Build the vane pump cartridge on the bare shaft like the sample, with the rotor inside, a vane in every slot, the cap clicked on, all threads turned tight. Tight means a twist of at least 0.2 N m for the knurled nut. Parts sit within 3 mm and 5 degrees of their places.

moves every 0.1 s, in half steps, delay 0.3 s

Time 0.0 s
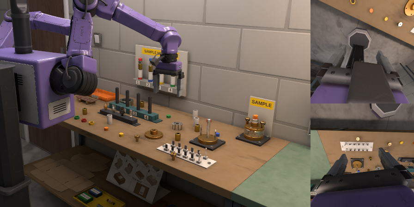C517 R515588575500600500412500547094e437502568 L417587627500600500588500453094e337524652

hold
R499502499499500501500
R494512494496498504500e510498496
R486532489490496510500e526496492
R476554481481492518500e544496485
R466576474476488527500e565496478
R458590471469480531500e585498469
R451600473467472532500e602502461
R448602481469462531500e613510453
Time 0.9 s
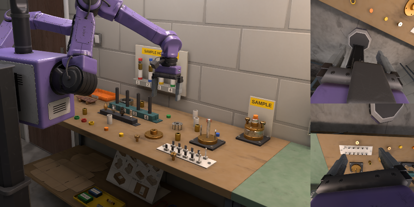C517 R513594573494600494411497545094e440502567 L417587627500600500588500453094e337524652

R449602494473454527500e622520444
R455596514483448520500e626530437
R463588537496444513500e626540432
R471578562510444504500e621550426
R478564586523448497500e614560424
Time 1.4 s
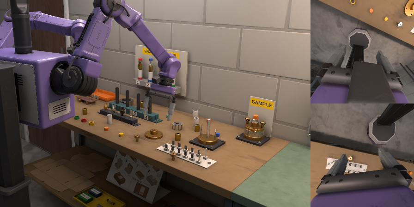C517 R503613569478593470405486526094e460503560 L417587627500600500588500453094e337524652

R485548605534454489500e602566424
R491528616541462485500e588566427
R498510617545470483500e573564434
R502496610544478485500e558560442
R505488593541486488500e544552451
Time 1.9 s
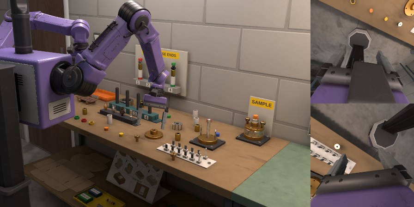C517 R498627583488595472402484490094e483513546 L417587627500600500588500453094e337524652

R505486571533490490500e531540463
R505488545521496493500e520526475
Re510514487
hold
hold
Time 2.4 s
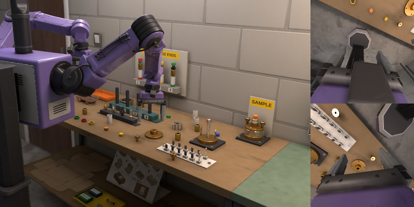C517 R498627602499600497403498475094e495524535 L417587627500600500588500453094e337524652

hold
R500488500
R499478499
R499476499
hold
hold
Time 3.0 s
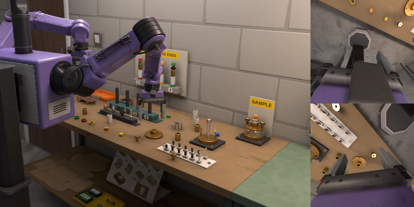C517 R499626604500600500403500475094e496525534 L417587627500600500588500453094e337524652

R500498500
hold
hold
B501500502
B503500509
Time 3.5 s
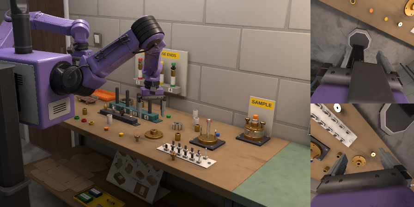C517 R498623604500600500403500475094e495524532 L417587627500600500588500453094e337524652

B506500520
R499500504500498500500 B509500531
B512500541
B514501550
R499500504 L497500503 B517501558
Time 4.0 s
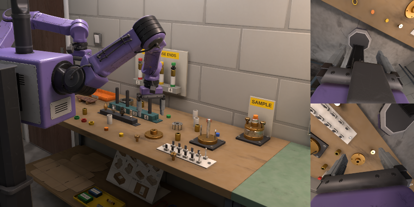C517 R497623609500600500404500471094e496524537 L415587630500600500590500456094e335524652

B519501565
B521501571
B523502577
L497500500 B524502580
B524502581
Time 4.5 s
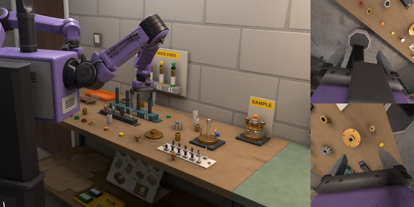C517 R486623642500600500412500452094e499524567 L401587645500600500597500475094e320524650

B524502581
B525502582
B524502580
B523502577
B521502572
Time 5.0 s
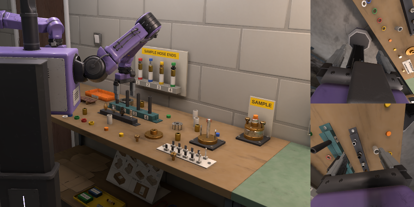C517 R458623682500600500430500428094e493524614 L376587661500600500600500504094e297524642

B520502566
B518501559
B515501551
B512501542
B510501533
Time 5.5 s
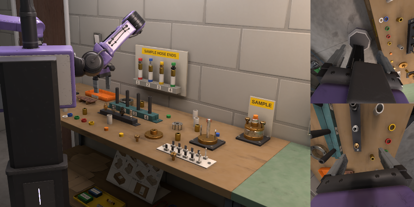C517 R423623711500600500452500412094e475524655 L350587668500600500595500531094e279524628

R503498497 B507501523
L503500500 B504501513
R506500497 B502501502
B504501489
B508500476
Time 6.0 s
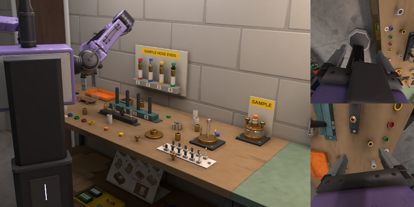C517 R405623721500600500463500407094e461524674 L338587669500600500591500542094e271524620

B514500462
R501502504500502500500 L501500504 B519500450
B523499440
L503500503 B526499430
R504500499 B528498423
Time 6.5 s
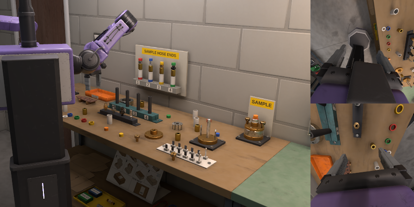C517 R413623721500600500457500410094e464524673 L342587675500600500593500536094e271524628

B530498418
B531498415
L501500501 B531498415
B530497416
B529497421
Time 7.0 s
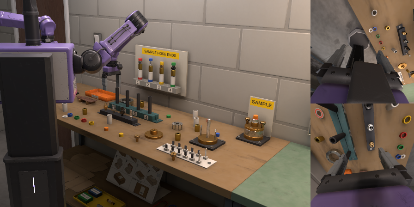C517 R438623722500600500437500422094e478524662 L359587692500600500599500514094e280524664

B527498429
B523498439
R497498500 B519498448
B515499460
R496498499 L497498497 B511499474
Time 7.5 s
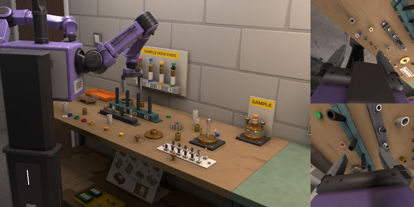C517 R471623713500600500417500444094e490524645 L386587708500600500599500484094e300524702

B506499487
R496500501 L494500500
hold
R497498500
hold
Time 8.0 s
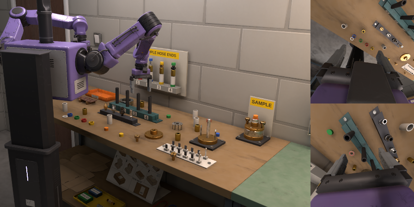C517 R481623707500600500411500454094e493524636 L397587712500600500596500473094e314524718

hold
hold
hold
hold
R489488520500510500500 B500500500
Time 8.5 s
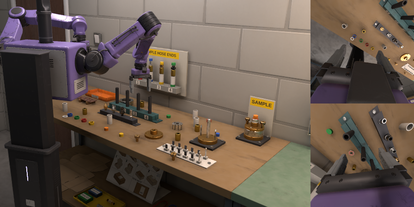C517 R481623707500600500411500454094e493524637 L396587712500600500596500474094e313524718

R479476541500522500460
R461474578500538500460
R446482604500552500460
R433496625500562500484
R426508632500566500500e420502632
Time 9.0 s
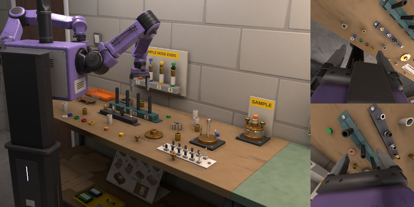C517 R479621711500600500409500459067e492523639 L397587712500600500596500474094e313524718

R424518634501568501500e418518631
R426526632503568500500e417532624
R428536632503568500500
R428546630503566500500
R431558627503564500500
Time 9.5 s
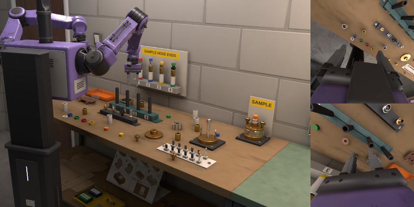C517 R467621735500600499400500500038e478520662 L396587712500600500596500474094e313524718

R433568623503560500500
R440586610503554500500
R447598594503544500500
R463600568503530500500
R477590542
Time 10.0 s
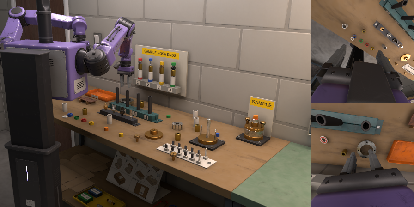C517 R455629757501600499408501539038e461533685 L396587712500600500596500474094e313524718

R490562521
hold
hold
hold
hold
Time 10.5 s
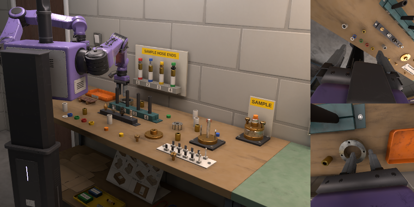C517 R447648770500600499418501557038e451553696 L396587712500600500596500474094e313524718

R501518501
R501534501
R501550501
R501552501500498500500
R500538503
hold
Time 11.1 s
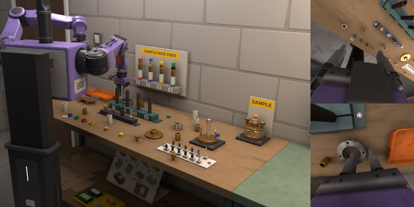C517 R448650771500600500418500557038e451556697 L396587712500600500596500474094e313524718

hold
hold
hold
R500500500500500500462
hold
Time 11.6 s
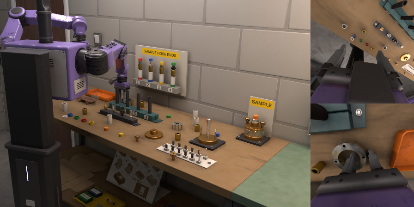C517 R448657771500600500417500556038e450562698 L396587712500600500596500474094e313524718

hold
hold
R501488499
R501470499
R500442500
R500406500
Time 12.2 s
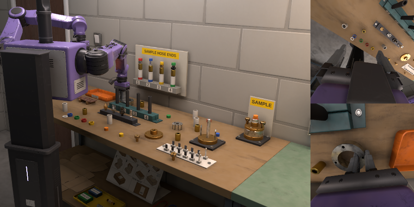C517 R447657771500600500417500556019e450562698 L396587712500600500596500474094e313524718

R499384499e510426485
R499368499
R500364497
R500366500
R501380499
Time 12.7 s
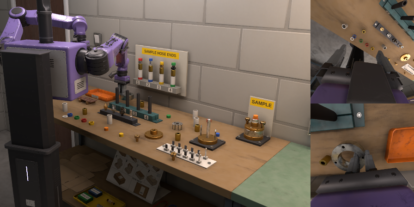C517 R448645771500600500417499556019e451554696 L396587712500600500596500474094e313524718

R499398499
R499424499
hold
R500476497
hold
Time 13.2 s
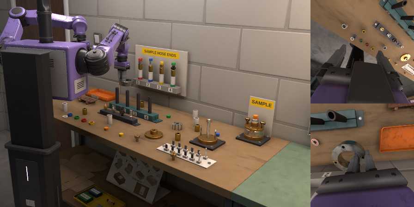C517 R448623771500600500417500556019e452541692 L396587712500600500596500474094e313524718

hold
hold
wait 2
R499492499499500496500
R499492496
hold
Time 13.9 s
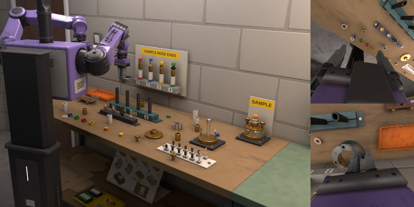C517 R448619771499600500417499556019e452538691 L396587712500600500596500474094e313524718

hold
hold
R499492496
hold
hold
B500500499
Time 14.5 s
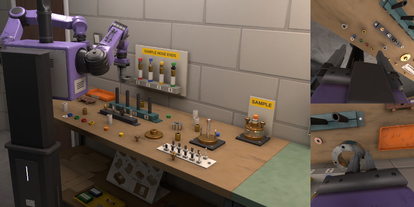C517 R448619771500600500417500556019e452538691 L397587712500600500596500474094e313524718

B498500490
B495500473
R503492494 B491500454
L504498493 B489501441
R507492490 B488501435
R504492493 B488501438
B490501448
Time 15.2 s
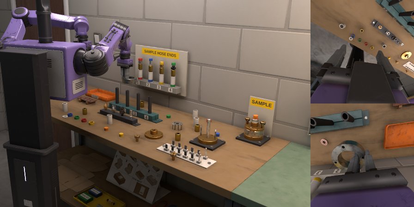C517 R456619765501600500421501562019e455538684 L401587709500600499594500467094e319524720

B493500464
R491492503 B497500482
hold
R493494504 L494500503
hold
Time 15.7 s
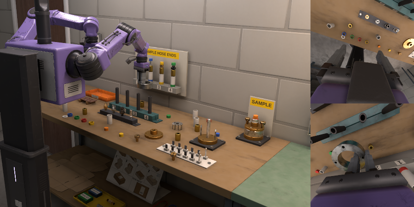C517 R480619739500600500435500576019e464538660 L416587696499600500586501450094e337524723

hold
hold
L499498496
hold
hold
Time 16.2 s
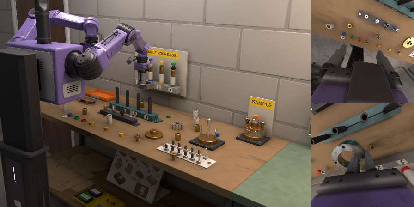C517 R481619738500600500436500577019e464538660 L416587696500600500586500448094e337524724

R510482482499492499500
R523472458499484499500
R544466425499470499500
R559468400499462499500
R570472383499454499500
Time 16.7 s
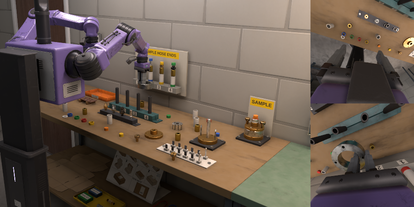C517 R481619738500600500436500577019e464538659 L416587695500600500586500448094e337524723

R573478377496450499500
R576482375496450499500e566466393
R576484375496450499500e564478389
R576486375499450499500e563486384
R576488375499448499500e555492384
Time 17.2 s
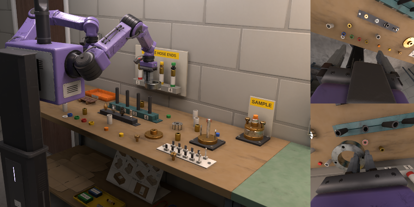C517 R493614720500600501418500558019e473527645 L416587695500600500586500448094e337524723

R576490375499448499500e549500384
R576492375497448497500e545510383
R576492375497448497500e539518383
R576492375497448497500e535526381
R576494375499450499500e528534383
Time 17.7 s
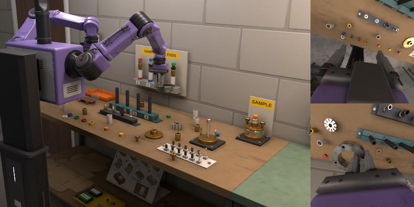C517 R508613696500600501404500526019e485524622 L416587695500600500586500448094e337524723

R576494375499450499500e522542383
R579496375499450499500e518550387
R577496376497448497500e513556391
R572498385497452497500e508558402
R564500394497454497500e498538424
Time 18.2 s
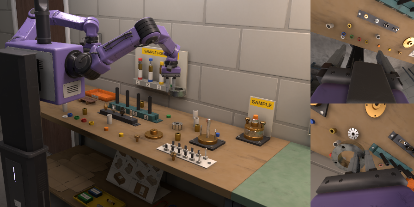C517 R523613671500600500400500492019e492530598 L416587695500600500586500448094e337524723

R560502399499456499500e472460477
R566500393499456499500e455412514
R576496383499454496500e453404529
R581494375500454494500e464434521
R583498373501452493500e482468507
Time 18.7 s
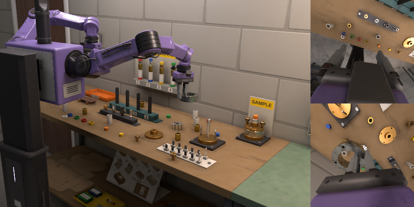C517 R536614651500600500407499462019e493538581 L416587695500600500586500448094e337524723

R582506372500450494500e496494496
R574518385501456496500e509512494
R557536407500470497500e516518504
R537550438e518518519 L496500501
R520556466e520516528
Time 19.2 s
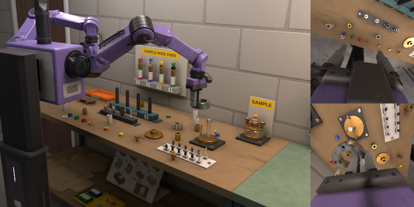C517 R550616628499600499424499435019e488526584 L416587695500600500586500448094e337524723

R507548487e515512527
R500528497e510506518
R497510500e504502507
Re500498503
hold
